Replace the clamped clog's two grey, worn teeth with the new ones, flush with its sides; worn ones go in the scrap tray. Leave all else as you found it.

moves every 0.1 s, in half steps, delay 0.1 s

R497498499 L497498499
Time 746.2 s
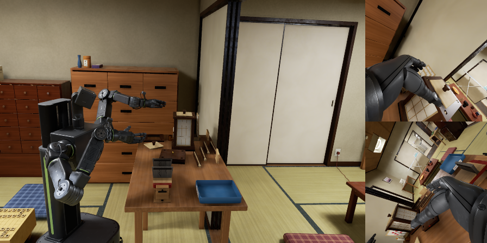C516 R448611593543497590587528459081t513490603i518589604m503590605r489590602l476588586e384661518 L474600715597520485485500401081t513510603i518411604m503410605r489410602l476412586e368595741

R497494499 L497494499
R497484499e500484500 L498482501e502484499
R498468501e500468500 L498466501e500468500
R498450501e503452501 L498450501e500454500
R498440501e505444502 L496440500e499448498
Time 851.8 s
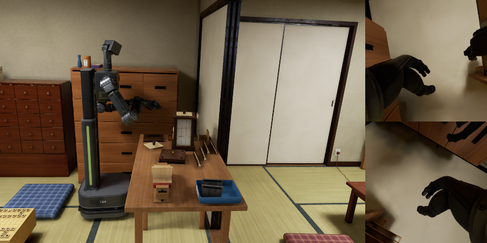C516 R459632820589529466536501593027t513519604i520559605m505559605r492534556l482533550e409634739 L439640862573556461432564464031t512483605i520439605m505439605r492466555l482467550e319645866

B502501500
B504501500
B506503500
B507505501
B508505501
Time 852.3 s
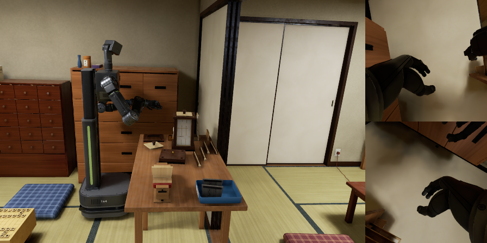C516 R460632820589529466536500593027t513519604i520559605m505559605r492534556l482533550e411634741 L441640862573556461432564464031t512483605i520439605m505439605r492466555l482467550e320645869

B508505501
B506503500
B504502500
hold
hold
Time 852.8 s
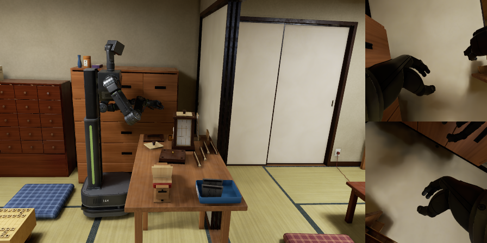C516 R463632823589529466536500593027t513519604i520559605m505559605r492534556l482533550e414634744 L444640865573556461432564464031t512483605i520439605m505439605r492466555l482467550e323645871

hold
hold
hold
hold
hold
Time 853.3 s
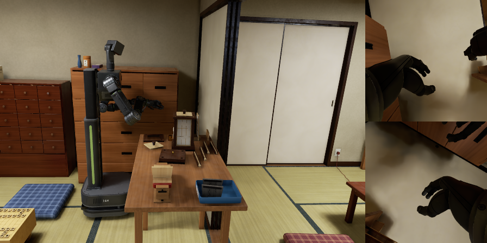C516 R463632823589529466536500593027t513519604i520559605m505559605r492534556l482533550e414634744 L444640865573556461432564464031t512483605i520439605m505439605r492466555l482467550e323645871

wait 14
R506488498500500494500
R523464492498500484500e499500498
R543428484495502468500e497502497
R563388468488506451500e495502498
R575348449479512433500e494502496
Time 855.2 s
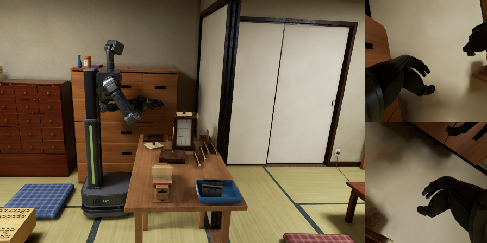C516 R467626822591521465536498593027t513519604i520559605m505559605r492534556l482533550e414634744 L444640865573556461432564464031t512483605i520439605m505439605r492466555l482467550e323645871

R578314422469520416500e493502492
R569286391453534402500e491504488
R547268361437552393500e488504485
R515262339419572391500e486504484
R481270328404596395500e482504481
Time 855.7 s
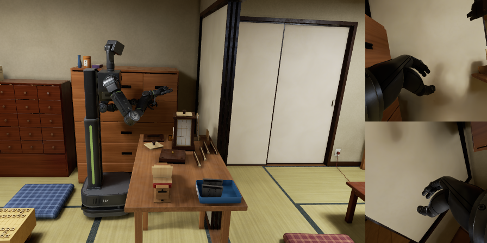C516 R482585804577457454550496587027t513519604i520559605m505559605r492534556l482533550e413634742 L444640865573556461432564464031t512483605i520439605m505439605r492466555l482467550e323645871

R451292328389620402500e482504479
R433326341381642414500e479504478
R430364357376658431500e477506479
R442402372377670450500e475506479
R462438380382676469500e473506480
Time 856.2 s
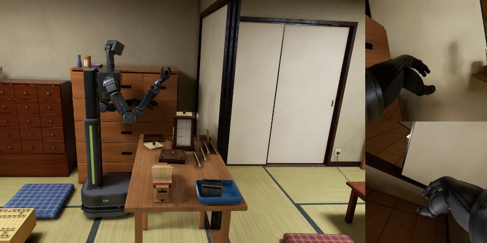C516 R471540770492401492598491519027t513519604i520559605m505559605r492534556l482533550e409635737 L444640865573556461432564464031t512483605i520439605m505439605r492466555l482467550e323645871

R485466378390676485500e473504478
R503490371400670501500e473504480
R514510360411658514500e475506484
R514522354425642523500e477508489
R509528356439622527500e481508494
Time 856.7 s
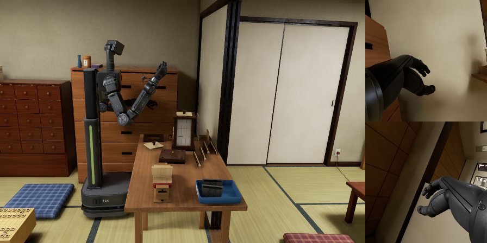C516 R469533745528431567555455430027t513519604i520559605m505559605r492534556l482533550e403635731 L444640865573556461432564464031t512483605i520439605m505439605r492466555l482467550e323645871

R501528370455600527500e486506497
R497526393466576523500e489506500
R494520426479552518500e494504502
R494510460489528510500
hold
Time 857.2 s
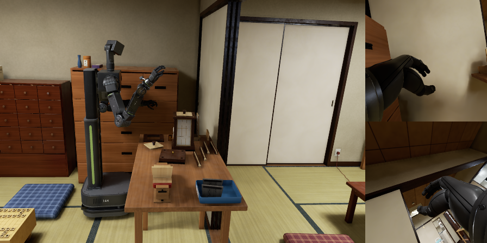C516 R472540718580463546512434426027t513519604i520559605m505559605r492534556l482533550e399636729 L444640865573556461432564464031t512483605i520439605m505439605r492466555l482467550e323645871

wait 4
R497498503
hold
hold
hold
B500500501
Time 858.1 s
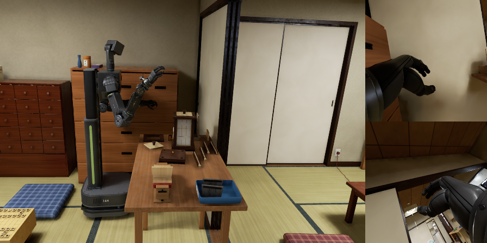C516 R472541716583465543510433426027t513519604i520559605m505559605r492534556l482533550e399636729 L444640865573556461432564464031t512483605i520439605m505439605r492466555l482467550e323645871

B498499509
B494498523
R494498502 B490496539
B487494552
B485493563
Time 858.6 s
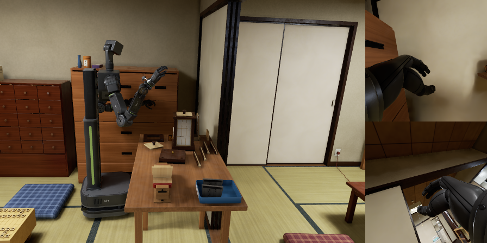C516 R477541725580465549516433427027t513519604i520559605m505559605r492534556l482533550e402636732 L437640871576556467435564459031t512483605i520439605m505439605r492466555l482467550e317645868

B483493570
B482492573
B482492572
B484493568
B486494561
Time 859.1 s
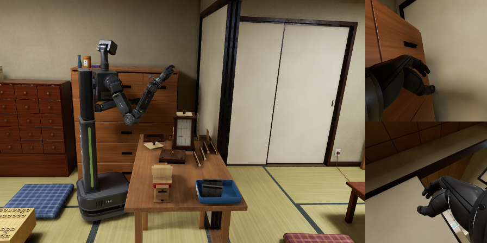C516 R487541756564465568533433434027t513519604i520559605m505559605r492534556l482533550e413636743 L411640887582556488448564443031t512483605i520439605m505439605r492466555l482467550e297645854

B488495550
B491496536
B495498520
B498499509
B500498510
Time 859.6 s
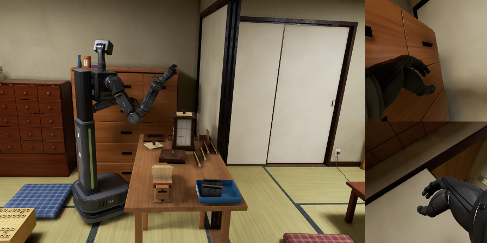C516 R489541773554465576542433439027t513519604i520559605m505559605r492534556l482533550e418636752 L396640892583556499456564437031t512483605i520439605m505439605r492466555l482467550e286645843

B500496520
B500494533
B500492544
B500490554
B500488563
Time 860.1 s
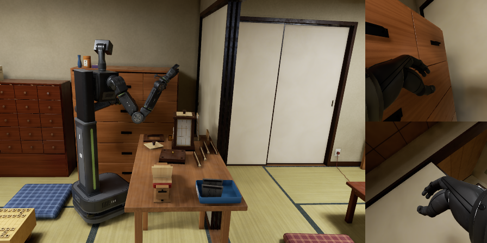C516 R493541788546465582549433444027t513519604i520559605m505559605r492534556l482533550e424636758 L387640897583556508464564432031t512483605i520439605m505439605r492466555l482467550e284645836

B500487570
B501486575
B501486579
B501485581
B500485580
